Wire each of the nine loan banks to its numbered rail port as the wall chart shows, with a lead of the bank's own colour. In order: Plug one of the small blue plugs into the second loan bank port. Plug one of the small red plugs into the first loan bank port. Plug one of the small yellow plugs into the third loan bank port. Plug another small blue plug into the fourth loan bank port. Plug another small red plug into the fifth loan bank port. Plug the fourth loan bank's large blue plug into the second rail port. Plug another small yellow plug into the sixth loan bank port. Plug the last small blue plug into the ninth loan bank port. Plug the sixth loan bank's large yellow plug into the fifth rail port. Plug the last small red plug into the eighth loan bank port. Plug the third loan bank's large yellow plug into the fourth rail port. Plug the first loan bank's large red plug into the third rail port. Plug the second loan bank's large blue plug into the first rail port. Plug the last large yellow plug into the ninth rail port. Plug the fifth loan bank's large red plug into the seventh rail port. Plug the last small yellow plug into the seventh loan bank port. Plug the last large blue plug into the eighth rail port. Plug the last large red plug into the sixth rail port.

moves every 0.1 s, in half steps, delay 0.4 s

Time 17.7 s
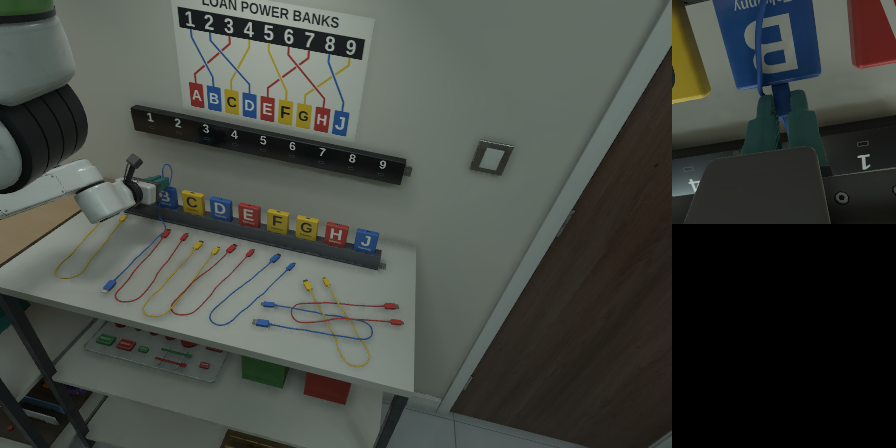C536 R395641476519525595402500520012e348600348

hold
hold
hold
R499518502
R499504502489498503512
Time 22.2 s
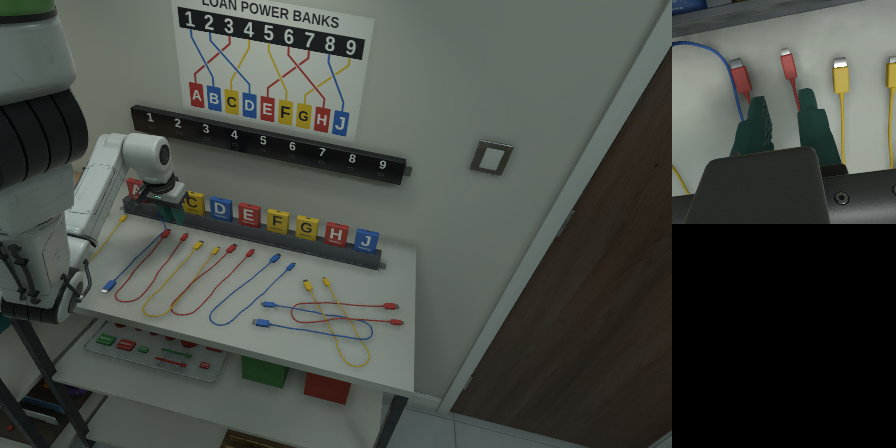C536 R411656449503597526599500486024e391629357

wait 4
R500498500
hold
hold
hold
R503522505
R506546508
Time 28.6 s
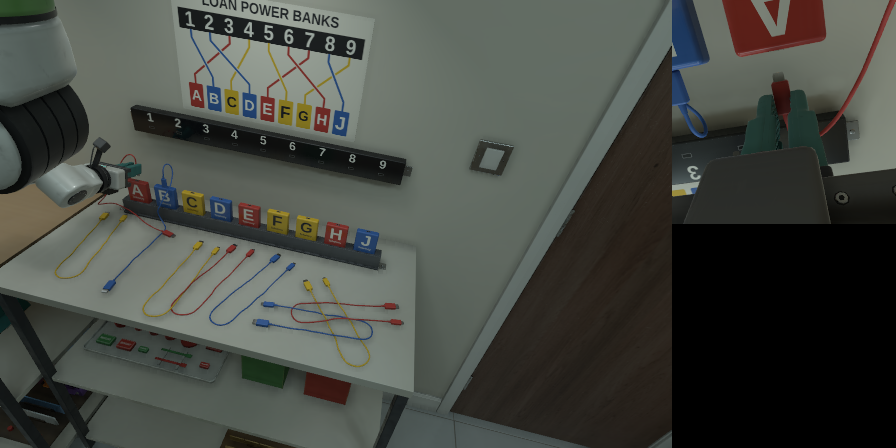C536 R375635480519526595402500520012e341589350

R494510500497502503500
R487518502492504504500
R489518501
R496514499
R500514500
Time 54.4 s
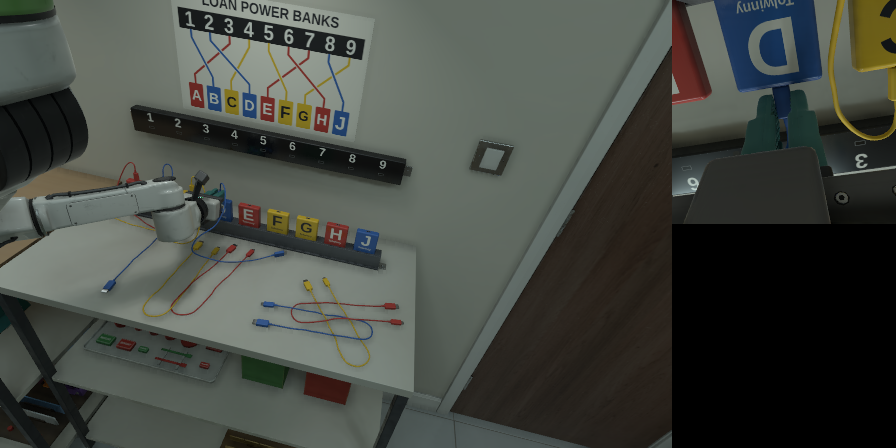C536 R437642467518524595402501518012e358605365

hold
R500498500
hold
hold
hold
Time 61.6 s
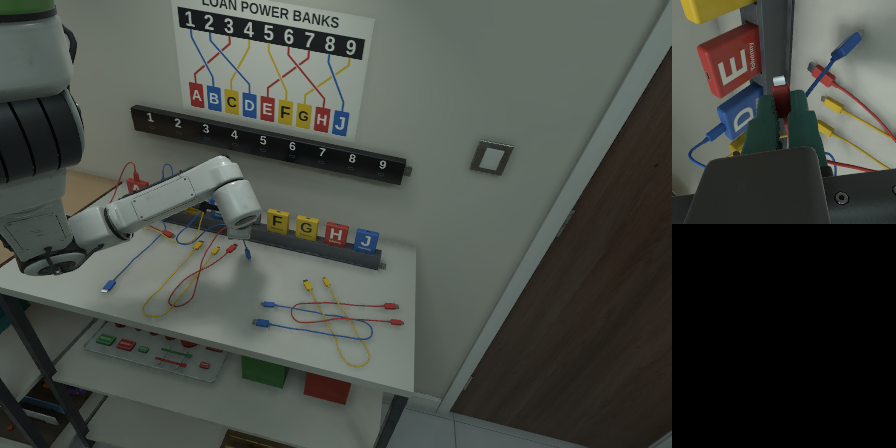C536 R458646439488572568499568427012e384618378

R516468528521546553500
R513474533522546555500
R509480537522544557500
R507486538522542557500
R504494539522542557500
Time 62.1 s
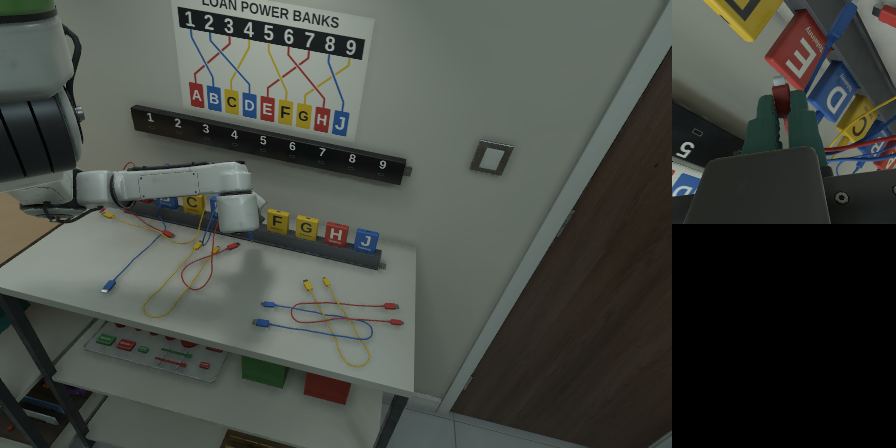C536 R462636445494551586438565457012e380601397

R498502539522540557500
R492508539521536553500
R478516535512522535500
R466520529505510516500
R474514517
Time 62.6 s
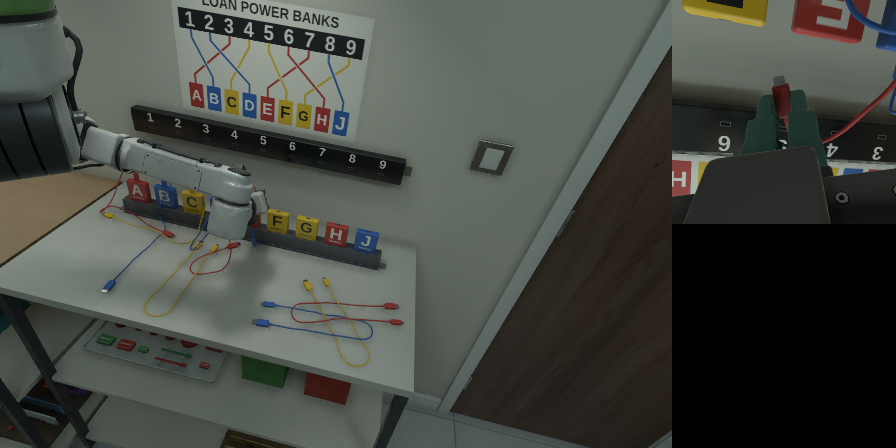C536 R464632455510532594404527500012e381580412

R490506505
hold
hold
hold
hold
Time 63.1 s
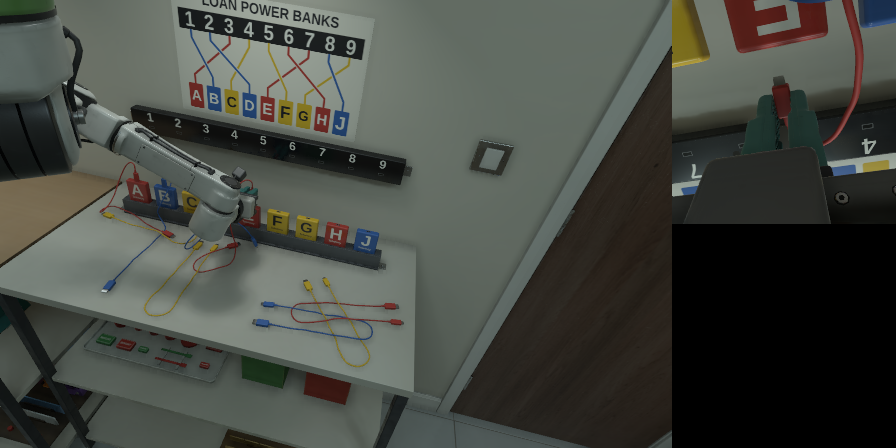C536 R459635463519526595402500520012e380569416

hold
hold
hold
hold
hold
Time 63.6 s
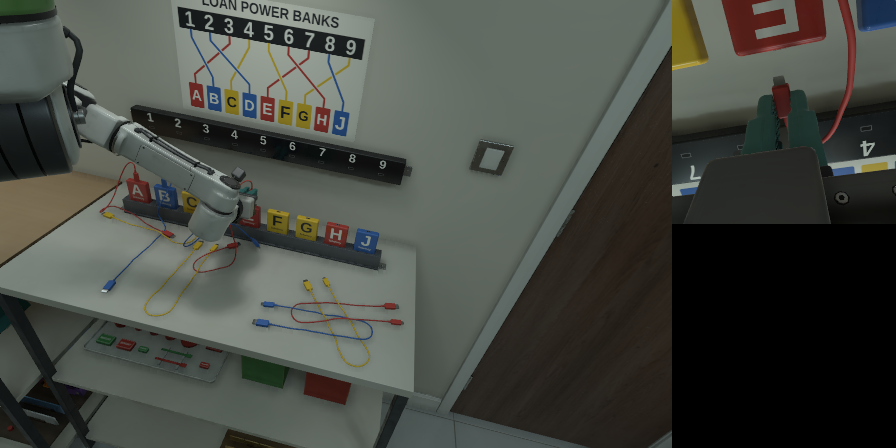C536 R459635463519526595402500520012e380569416

hold
hold
hold
hold
hold
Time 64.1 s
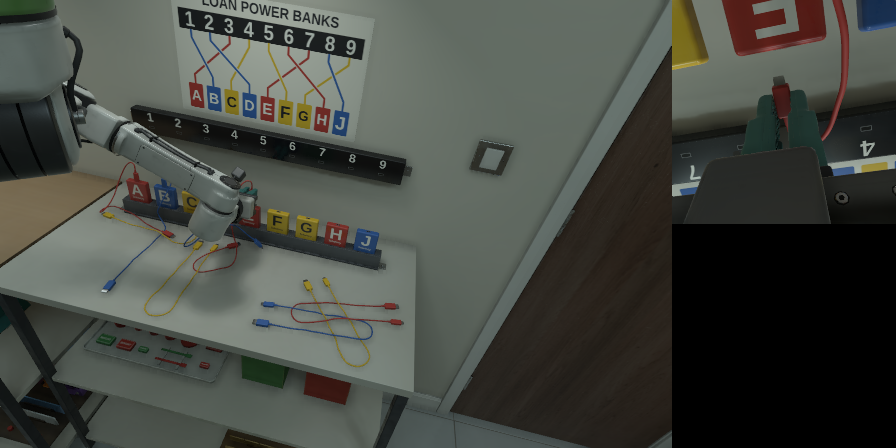C536 R459635463519526595402500520012e380569416

hold
hold
hold
hold
hold
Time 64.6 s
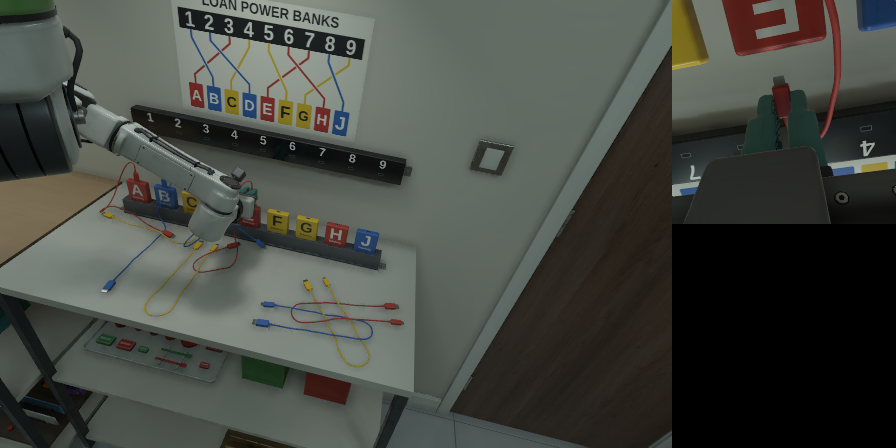C536 R459635463519526595402500520012e380569416

hold
hold
hold
hold
R495510496506500500500
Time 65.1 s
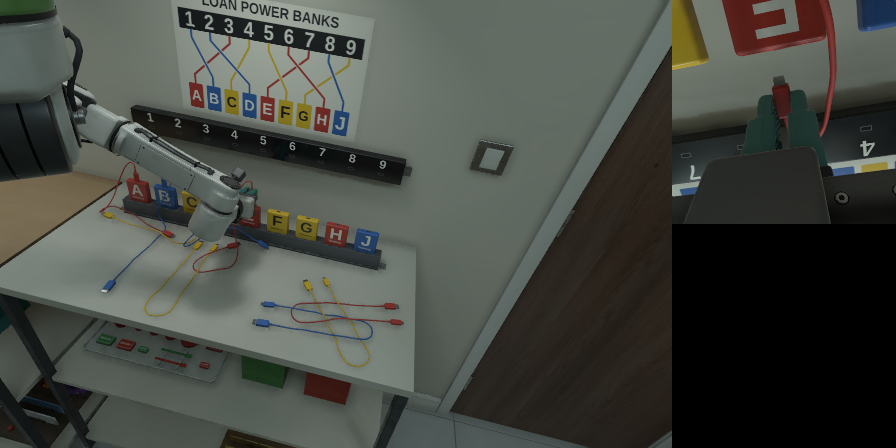C536 R459635463519526595402500520012e380569416

R490518497513502498500
R492520498511502499500
R498514499
R501512498
R500512500
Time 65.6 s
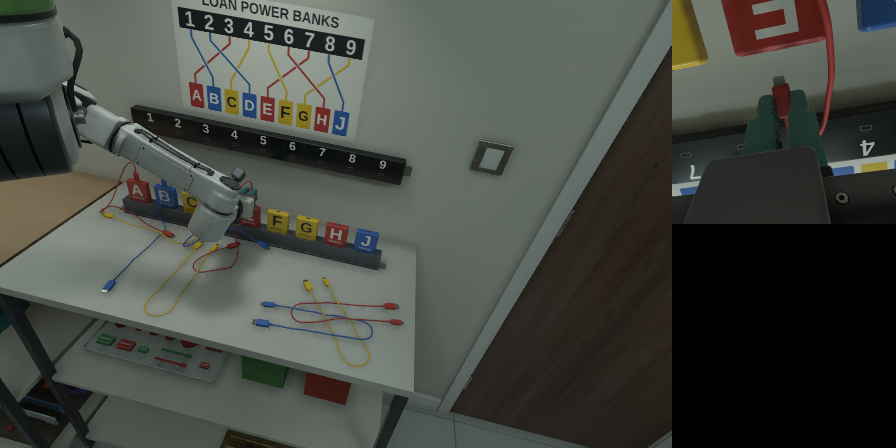C536 R458636463519524595402500520012e380570416

R500514500
R500518500
R501520498
R501522498
R501522496
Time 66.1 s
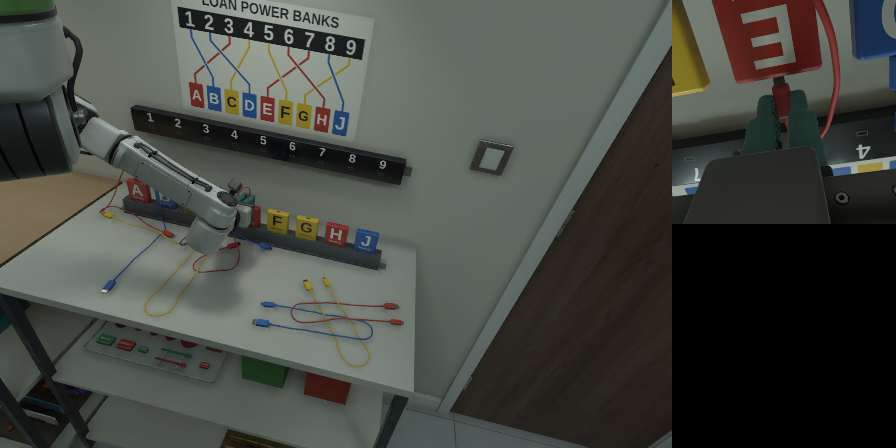C536 R457640463520519596402499520012e381574414

hold
hold
hold
R501508498
R501500498496500501512
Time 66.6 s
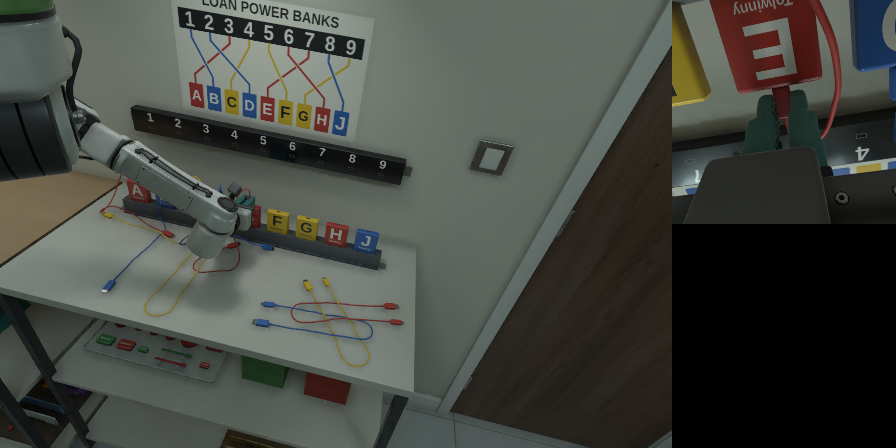C536 R457642463520517597402499520012e381576414

R501498498496500501500
hold
hold
hold
hold
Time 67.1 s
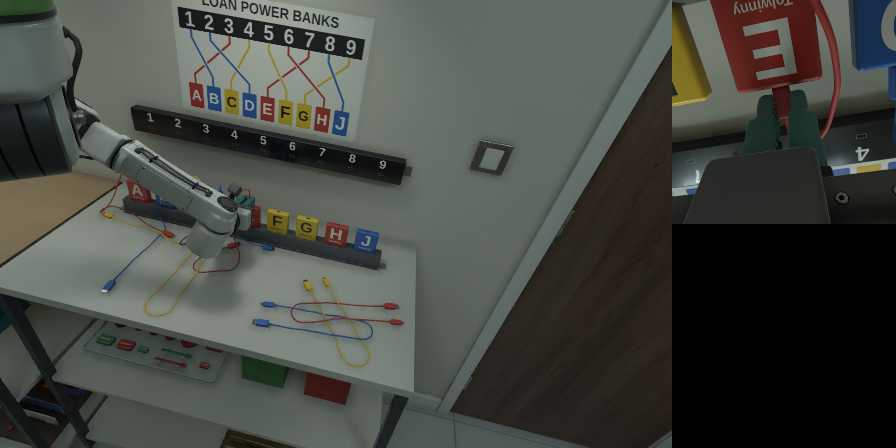C536 R457642463520518596402499520012e381576414

R495494475500500500496
R490486446
R485476415498500499500
R483468402494498494500
R483466407479486481500
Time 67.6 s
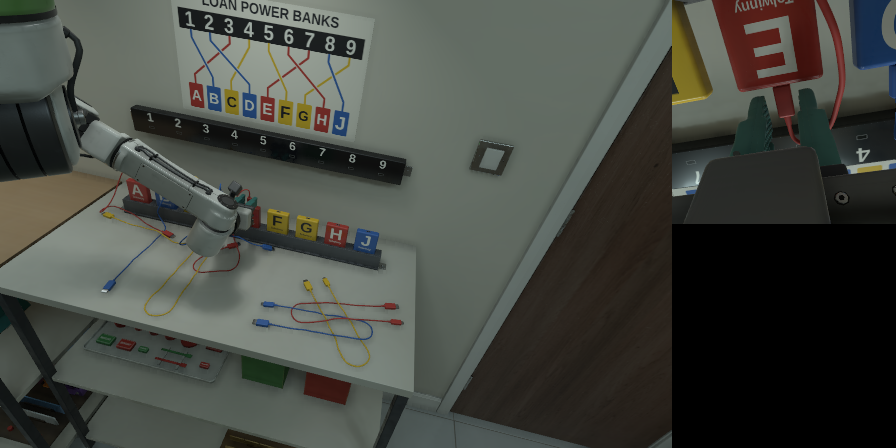C536 R457641462520519596402499520024e381575414

R493472422462476467500
R510492440452468460500
R527514456451464457500
R536532472453460458500
R540542485456458459500
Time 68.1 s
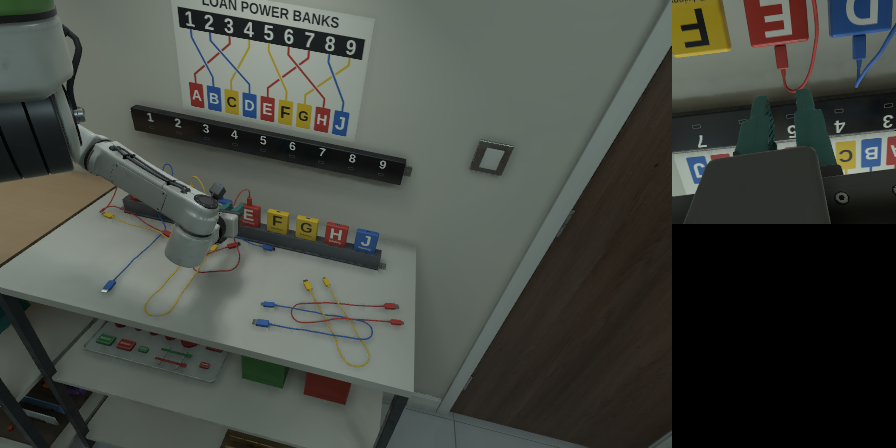C536 R453634440516529594401510514020e374576410

R540548494458456461500
R538552499459454464500
R532558504460452466500
R529564509463454470500
R519564514477470480500
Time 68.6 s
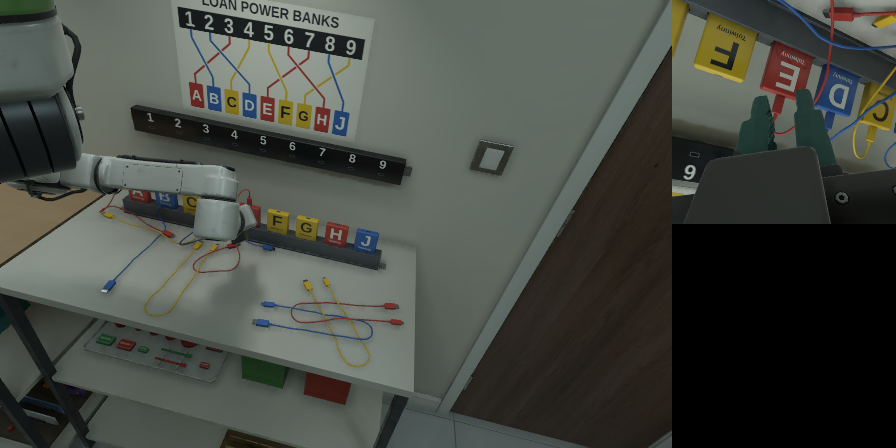C536 R461641432503564577415542468020e375594400

R508558515492488491500
R501536511
R501512504500500500500
R500500500
hold
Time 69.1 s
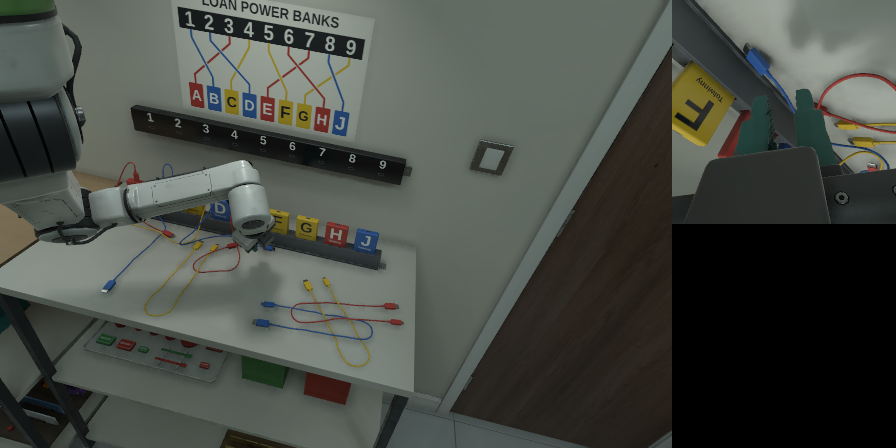C536 R468657434497584555444544429020e387612389

hold
R503498516497498497503
R506498529490494491500
R506500529479482479500
R503500518470468468500
R502500513468456463500
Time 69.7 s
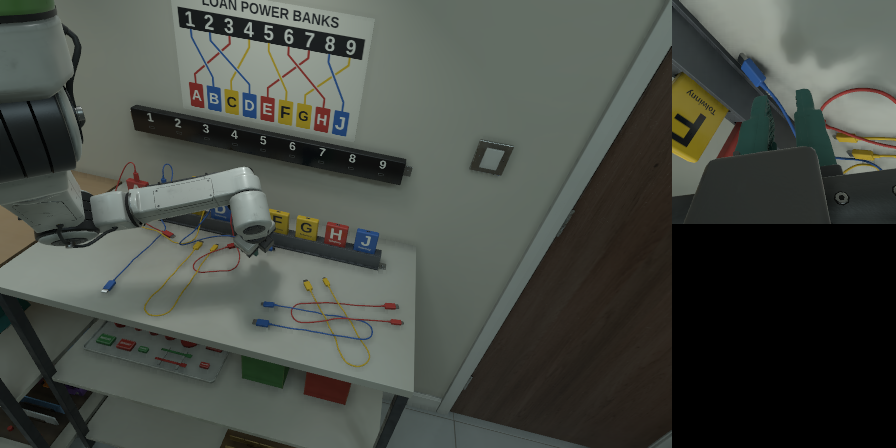C536 R468660434497584554445544429020e387613388

R503500511469450465500
R503500511474446469500
R505500512479446472500
R506498521487460481500
R506498527495478490500
